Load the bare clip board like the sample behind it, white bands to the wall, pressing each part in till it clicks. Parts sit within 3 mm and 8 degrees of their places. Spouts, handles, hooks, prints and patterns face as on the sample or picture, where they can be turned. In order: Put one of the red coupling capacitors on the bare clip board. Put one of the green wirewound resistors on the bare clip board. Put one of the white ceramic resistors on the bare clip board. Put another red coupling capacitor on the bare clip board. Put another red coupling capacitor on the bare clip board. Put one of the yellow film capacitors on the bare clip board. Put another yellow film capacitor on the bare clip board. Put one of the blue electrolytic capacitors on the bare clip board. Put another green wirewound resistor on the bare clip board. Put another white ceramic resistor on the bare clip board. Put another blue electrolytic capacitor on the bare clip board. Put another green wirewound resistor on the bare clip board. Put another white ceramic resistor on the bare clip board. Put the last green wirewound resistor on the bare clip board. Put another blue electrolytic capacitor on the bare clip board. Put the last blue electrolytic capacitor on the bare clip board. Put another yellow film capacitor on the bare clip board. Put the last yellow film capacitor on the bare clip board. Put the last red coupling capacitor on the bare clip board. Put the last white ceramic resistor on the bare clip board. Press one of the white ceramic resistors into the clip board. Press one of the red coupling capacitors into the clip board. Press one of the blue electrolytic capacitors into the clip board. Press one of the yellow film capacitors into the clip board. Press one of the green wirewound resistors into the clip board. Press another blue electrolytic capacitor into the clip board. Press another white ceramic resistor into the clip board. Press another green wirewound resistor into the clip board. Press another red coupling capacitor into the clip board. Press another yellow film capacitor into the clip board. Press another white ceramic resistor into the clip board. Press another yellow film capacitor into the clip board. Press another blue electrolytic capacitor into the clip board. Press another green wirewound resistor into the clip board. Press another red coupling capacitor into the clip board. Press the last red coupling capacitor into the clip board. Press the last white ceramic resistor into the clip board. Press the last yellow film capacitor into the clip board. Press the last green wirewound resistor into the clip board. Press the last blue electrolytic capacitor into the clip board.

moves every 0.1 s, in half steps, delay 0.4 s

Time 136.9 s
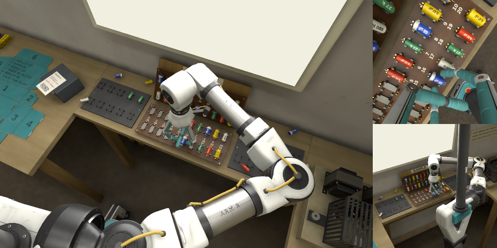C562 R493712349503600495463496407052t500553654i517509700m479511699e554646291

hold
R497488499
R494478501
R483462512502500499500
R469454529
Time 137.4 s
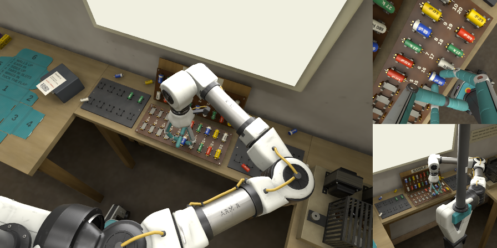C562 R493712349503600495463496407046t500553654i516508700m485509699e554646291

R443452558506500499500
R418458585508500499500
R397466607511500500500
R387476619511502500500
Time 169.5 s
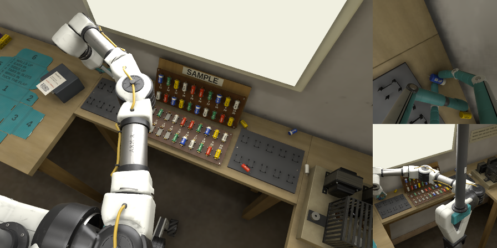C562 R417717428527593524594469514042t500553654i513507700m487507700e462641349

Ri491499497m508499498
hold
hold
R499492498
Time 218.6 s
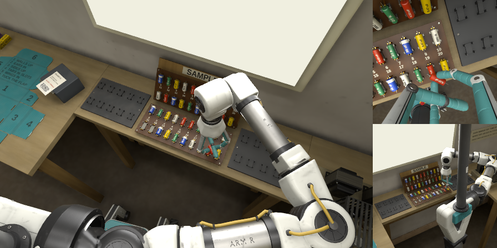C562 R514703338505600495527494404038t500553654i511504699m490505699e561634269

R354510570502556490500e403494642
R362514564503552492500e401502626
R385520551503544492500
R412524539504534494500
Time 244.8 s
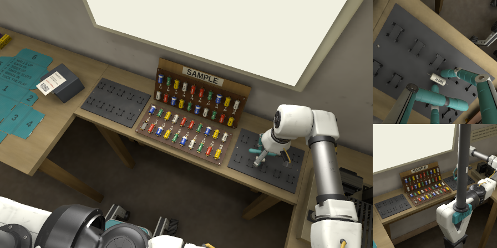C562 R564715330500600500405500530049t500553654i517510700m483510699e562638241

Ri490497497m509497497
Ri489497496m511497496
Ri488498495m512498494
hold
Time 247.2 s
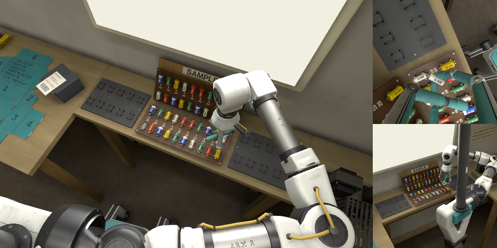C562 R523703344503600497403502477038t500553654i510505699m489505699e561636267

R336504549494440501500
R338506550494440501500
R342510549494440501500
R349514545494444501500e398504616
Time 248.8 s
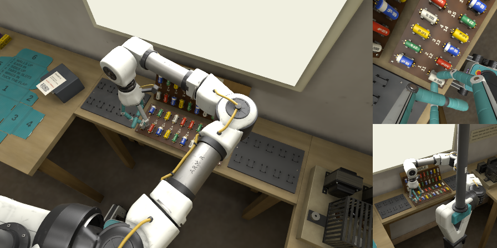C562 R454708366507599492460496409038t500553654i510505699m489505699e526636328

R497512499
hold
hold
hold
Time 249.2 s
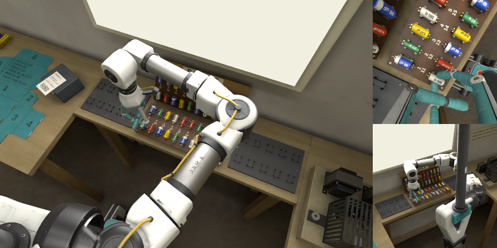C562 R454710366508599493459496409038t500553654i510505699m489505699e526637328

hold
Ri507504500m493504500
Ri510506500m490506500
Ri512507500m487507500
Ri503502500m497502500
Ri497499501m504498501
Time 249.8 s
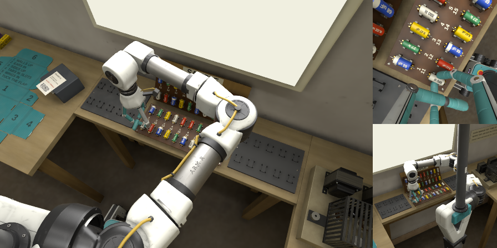C562 R454712366507599492458496409038t500553654i510505699m489505699e526638328

Ri495497501m507497501
Ri496498500
hold
Ri499500500
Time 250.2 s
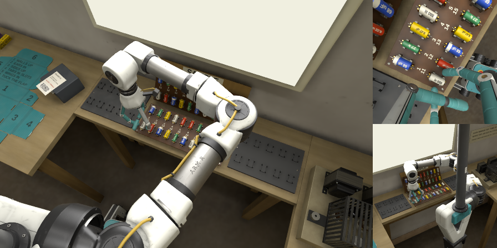C562 R454712366507599492459496409055t500553654i521511699m478511699e526638328

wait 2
R499490498503500501500
R500480496506500504500
R500474496511500510500
R502474495513500514500
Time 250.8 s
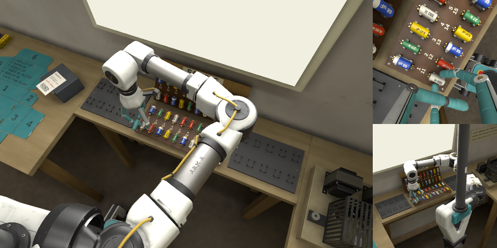C562 R454712366507599492459496409046t500553654i515509700m484509700e526638328

R500482496510500513500
R499488498
hold
hold
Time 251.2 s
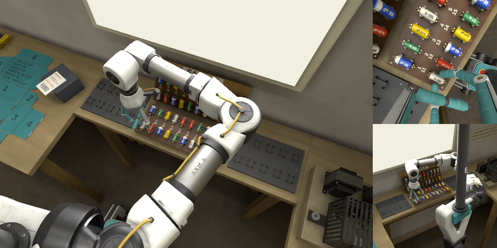C562 R454710366504600496459498409046t500553654i515509700m484509700e528638326

hold
hold
Ri490494500m510495500
hold
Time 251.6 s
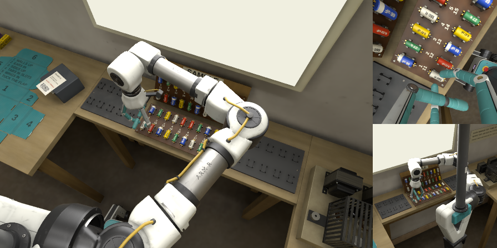C562 R454708366500600500459499409046t500553654i515509700m484509700e532638323

hold
hold
hold
hold
hold
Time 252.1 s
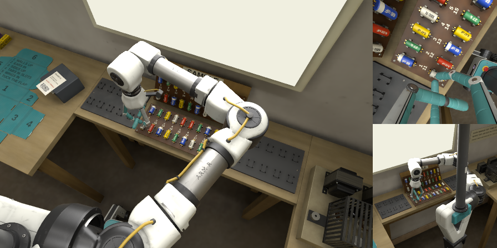C562 R454708366500600500459499409033t500553654i507504700m493504700e532638323

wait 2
R497500497502498499500
R496504495502496499500
R496510495500496500500
R498518496
R499526498500498500500
R499532498
R497532499i500501501m501499500
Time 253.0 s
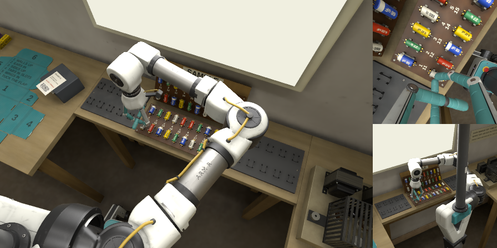C562 R454708366500600500460500408032t500553654i506503700m494504700e532638323

R498530501i499502502m502500500
R501518502i499504504
R501506502i496505504m503502502
R500494500i494505503m503503503
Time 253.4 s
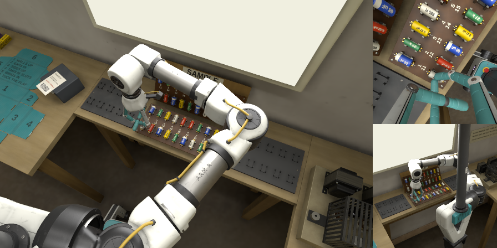C562 R454710365499600500461500408032t500553654i506502698m494503699e532639323

R499488498i495506504m505503503
R511488491
R526488484i501499498m502499497
R540494478i507499497m497500497
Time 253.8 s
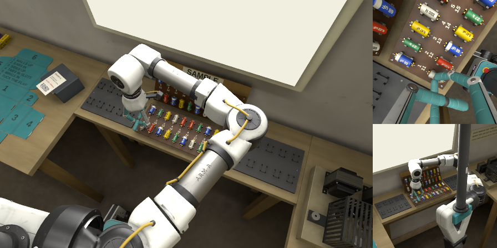C562 R454710365499600500461500408032t500553654i505503700m493503700e532639323

R545498478i502497497m497501497
R532508483m500500498
R516516491m503499499
R505526496
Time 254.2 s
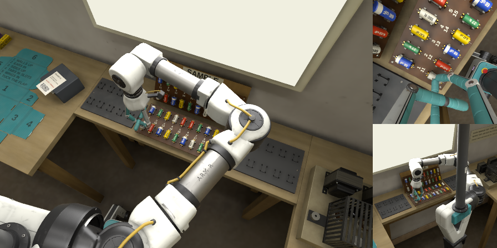C562 R456708364500600500461500408032t500553654i505505701m494504701e533639322

R499532498
R497530499m501499501
Ri499501503m502500502
R498516501i496500504m504501503
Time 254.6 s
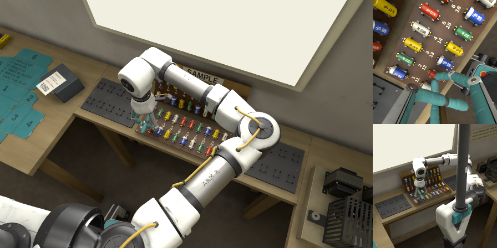C562 R462710362499600500461500408032t500553654i506503699m493504699e538639317

R498502501i492499503m509501501e502496499
R498492501i491499502m513502498e505490496
R500486500i493501503m516502494
R512486492i494501502m514505495
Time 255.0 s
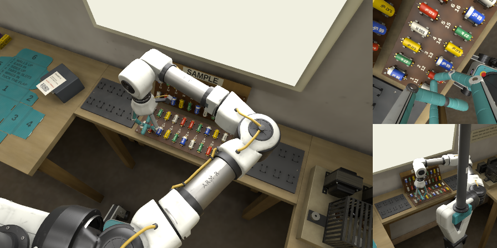C562 R462711362499600500461500408033t500553654i505502697m491503701e538640317

R527488486i501501497m501498496
R539490480i502501497m496495499
R541494479i501501498
R530504484i500501500
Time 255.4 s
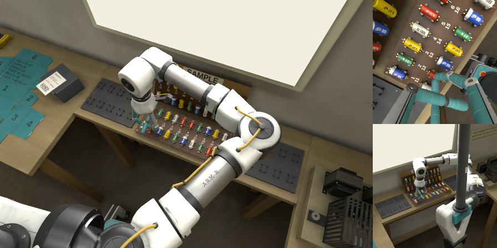C562 R462709362499600500461500408032t500553654i505503702m494505702e538638317

R516514491
R505526496
R499532498
R497532499i500500501
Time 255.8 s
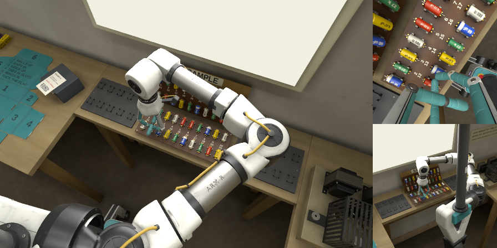C562 R468708359499600500461500408032t500553654i506503700m494503699e542638312

R498528501m502501501
R498516501i499502504m504503501
R498504501i496501504m507504501
R498492501i493500503m510504500
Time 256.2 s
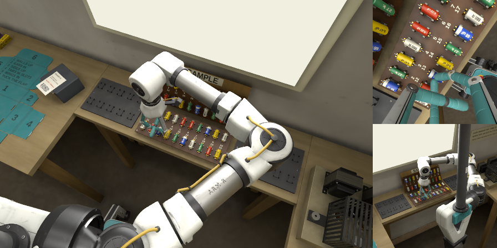C562 R469710358499600500461500408032t500553654i506503698m493502699e544639310

R500486500i493501503m513504497
R512486492i495501502m514501495
R527488486
R539492478i501501497m496494499
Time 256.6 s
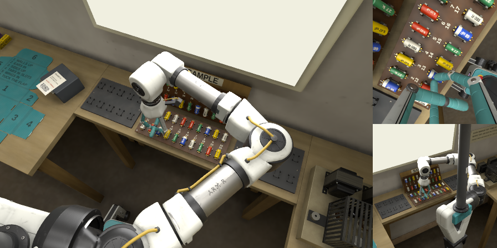C562 R469709358499600500461500408033t500553654i505503699m491504702e544639310

R541498479
R530508484
R516516491
R505528496
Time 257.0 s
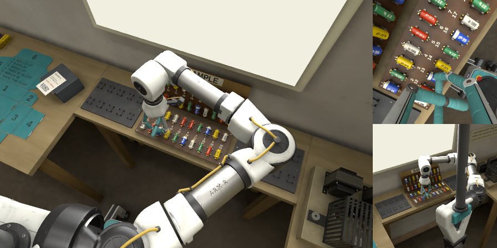C562 R471708358500600500461500408032t500553654i504502703m500510700e545638308

R501534497
R499532498i501500501
R500528500i501501504m502500501
R498516501i499502504m505501501e500500500
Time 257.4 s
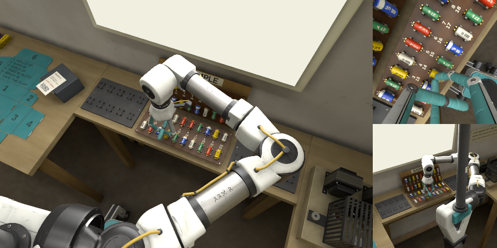C562 R477709355499600500461500408032t500553654i505503699m494504700e548639303

R498504501i496501504m507502501
R498494501i495502503m509503500
R502486499i495502503m511503499
R514488492i497503503m512502497
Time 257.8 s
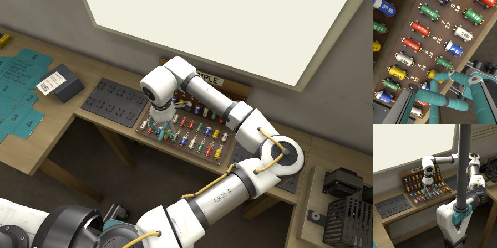C562 R477710355499600500461500408032t500553654i505502697m492502699e549640302

R528492483
R539498478i500499497m498496498
R541504479
R530512484
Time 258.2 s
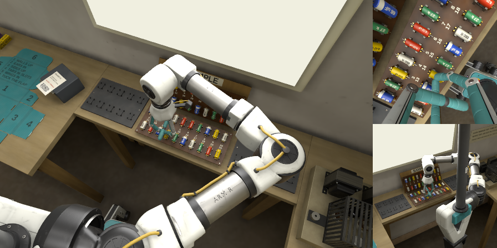C562 R477709355499600500461500408032t500553654i504503702m495506702e549638302

R516518491
R505528496
R499534498
R497528499
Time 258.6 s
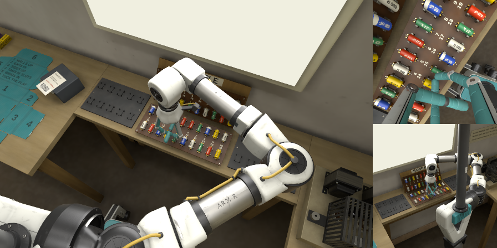C562 R484709353499600500461500408032t500553654i506503700m494503700e552638297

R499520498i498501500m502501501
R500508500i494502500m504502501
R500490500i490504500m507503501
R499482498i487504499m509504501
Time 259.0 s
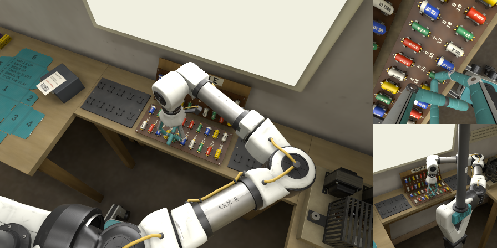C562 R485712352499600500461500408032t500553654i507503699m494503699e553639295

R497476499i485504498m511504500
R497478497i484503496m514503497
hold
hold
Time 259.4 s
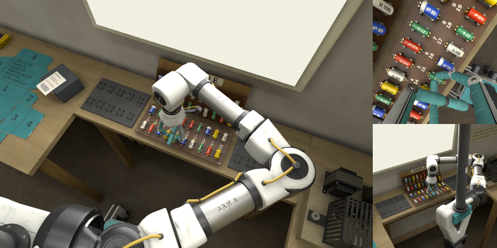C562 R485712352500600500461500408035t500553654i508504701m492503701e553640294

Ri503495499m500496497
hold
hold
R512496492
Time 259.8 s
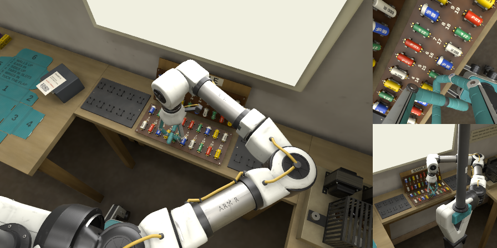C562 R485709352500600500461500408035t500553654i502508701m494508702e553639294

R527492486
R539492480
R543496479
R532504483
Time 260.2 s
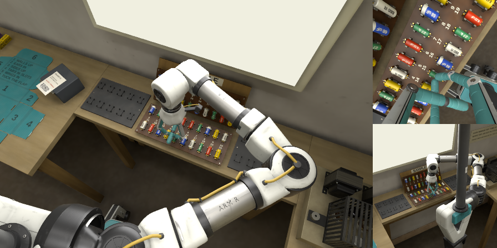C562 R485709352500600500461500408032t500553654i506504700m494504700e553639295

R517514490
R505526496e502504490
R499532498
R497532499i501500501
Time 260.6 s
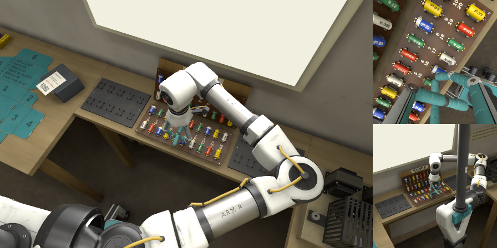C562 R491708349500600500461500408032t500553654i506504700m494504700e555638289

R498528501i502501503m502500501
R499516503i501501504m504501501
R499504503i496500504m507502502
R498492501i494500503m510502500
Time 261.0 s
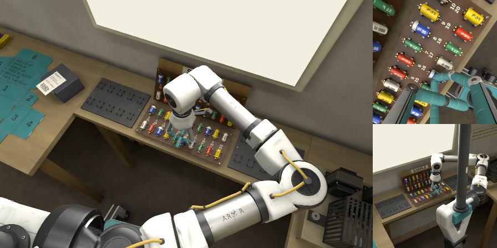C562 R493710348499600500461500408032t500553654i505502697m493503699e556638286

R502486499i493499503m513502497
R512486492i495500503m514501494
R528490485
R539496480i501501497m497496499
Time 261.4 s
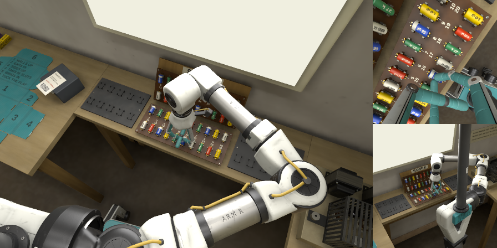C562 R493709348500600500461500408033t500553654i505503699m491504702e556638287

R540502478i501502497
R530510484i500502497
R516516491
R505526496
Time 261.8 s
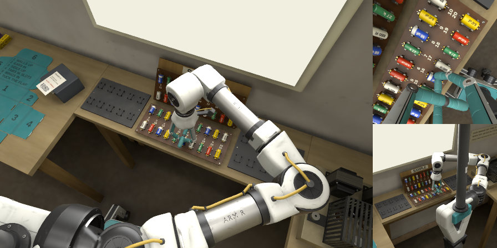C562 R496708347500600500461500408032t500553654i505502703m499508699e557638284

R499532498
R499532498m502501500
R500528500i499502502
R500518500i498503504m503504502
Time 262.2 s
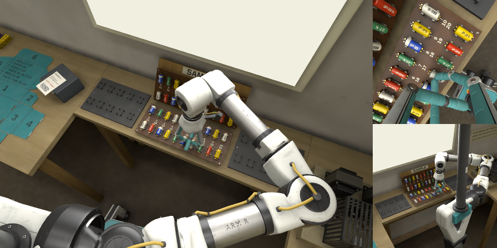C562 R501710345499600500461500408032t500553654i506503699m494503700e559638278

R500504500i495503504m504505503
R500494500i492503503m505506503
R501488497i493504503m506507502
R511488491
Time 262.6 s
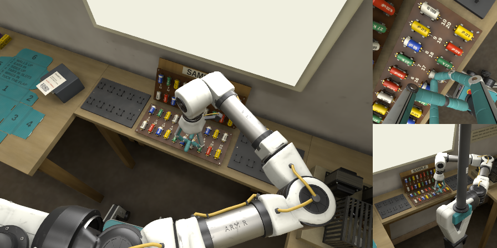C562 R500710345499600500461500408032t500553654i506502698m494502698e559639278

R525492482i502499497m502498496
R539496478i506499498m498497497
R543502479i502498497m500495496
R530510484m501499499
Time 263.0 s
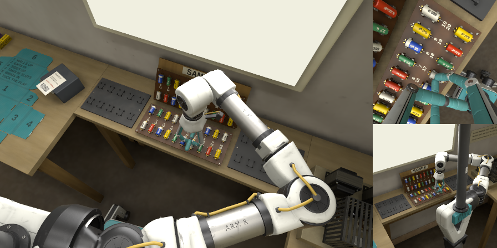C562 R501709345500600500461500408032t500553654i504504702m493505702e559639278

R516518491m502500500
R505526496
R499532498
R497530499i500500502
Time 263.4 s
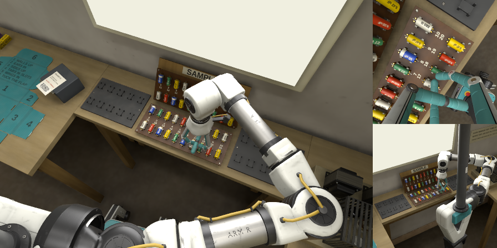C562 R507709342499600500461500408033t500553654i506504700m493503699e560639272

R500528500i500501504m502501501
R498516501i495500504m505502501e502498495
R498504501i493499503m508503500
R498494501i492498503m511504499
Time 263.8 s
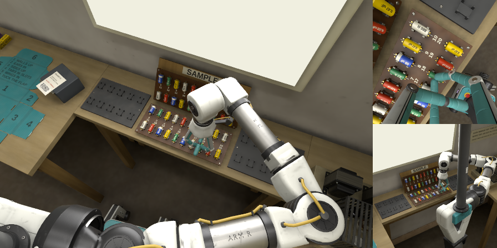C562 R508711342500600500461500408032t500553654i506502697m493502699e561639270

R500486500i493499503m514504496
R510484493
R527488486i503501497m501496497
R538490481i504503497m496493499
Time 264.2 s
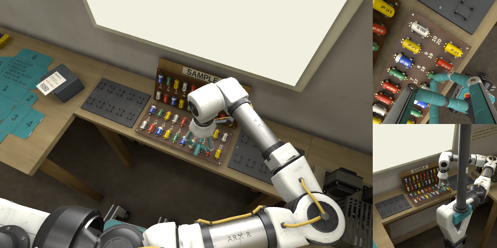C562 R509710341500600500461500408032t500553654i504502699m491503702e561639270

R541494479i504504499m496494500
R530504484m500498500
R516514491
R505526496
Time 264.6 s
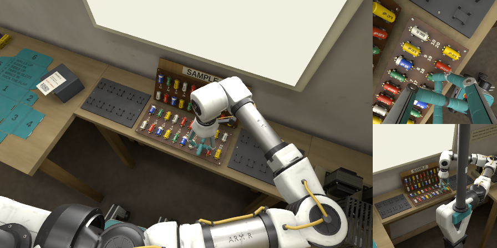C562 R511709341500600500461500408030t500553654i503500699m497507699e561638268

R499532498
R499532498
R500528500i498501502m501501502
R500518500i496503504m500503504
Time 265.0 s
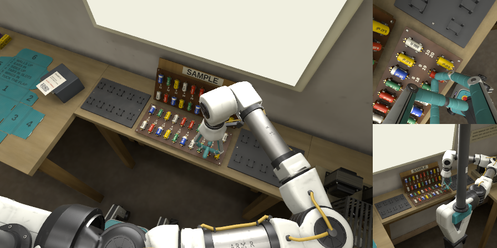C562 R516710339499600500461500408032t500553654i506503699m494503699e562638262

R500506500i493503503m502504504
R500496500i492504503m502505504
R501488497i492505502m502506503
R511488491
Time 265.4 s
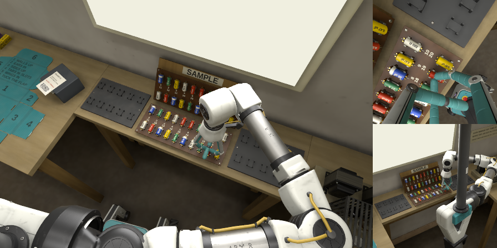C562 R516710338500600500461500408031t500553654i507502698m494502698e562638262

R525488482i502499497m502499496
R539490478i505497497m498499497
R541496479i503497497m500497496
R530504484m501499499
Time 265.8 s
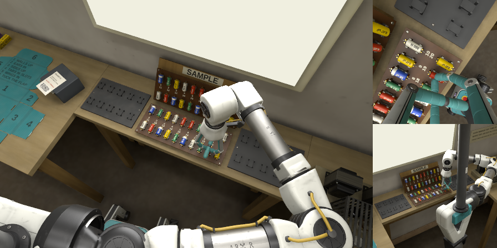C562 R517709339500600500461500408033t500553654i503505703m493505703e562638262

R516514491i499500500
R505526496
R499532498m501500501
R497530499
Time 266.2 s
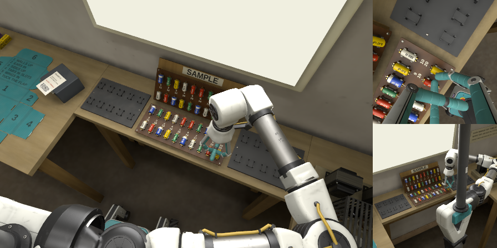C562 R523708336499600500461500408033t500553654i506503699m492503699e562638257

R500528500i499501502m502501502
R500516500i498502504m504502502
R500504500i494501503m506504503
R500494500i492501503m507504503
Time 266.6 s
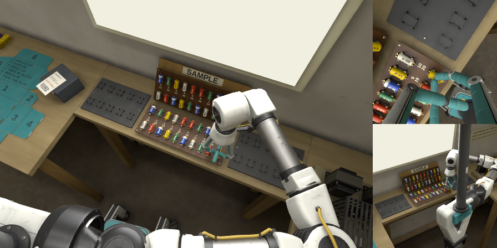C562 R524710335500600500461500408032t500553654i506503698m493502699e562638255

R499488498i492501502m509505500
R498490496
R497492497i502499497m500499497
Ri505500498m498497497
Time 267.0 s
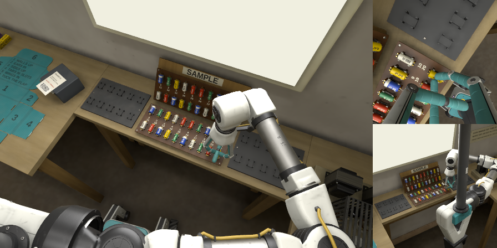C562 R524709335500600500461500408033t500553654i506503700m493503702e562638255

Ri501499497m500496497
Rm501499499
hold
R498496501
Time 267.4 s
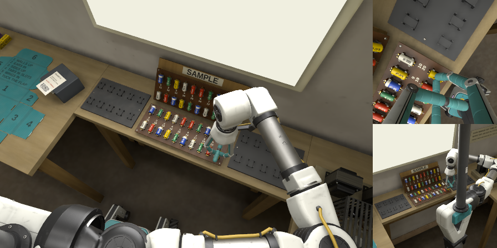C562 R524708335500600500461500408032t500553654i505503701m494505701e562638255

R506496517
R514496536e498494529
R523498562
R531498578
R532502578
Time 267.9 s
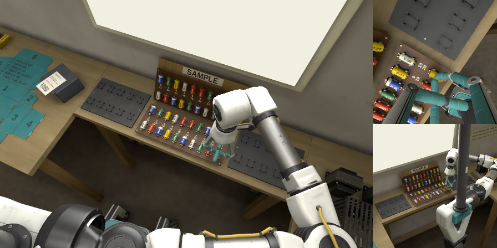C562 R524708335500600500461500408032t500553654i506503699m494503700e562638255

R527506565
R516512541
R507518521
R501526506
